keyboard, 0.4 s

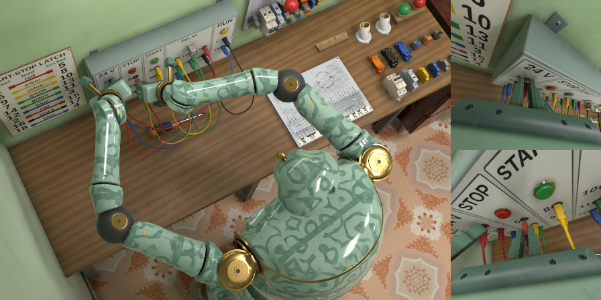R -99 1565 756, -57 67 47, 81 38 44, 11. L -182 1521 736, -8 68 73, 80 -39 45, 11. Base. Camera 2606, 9 94 34, 100 -10 0

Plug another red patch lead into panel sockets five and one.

R> x11 L> d2 f1 s3 z15
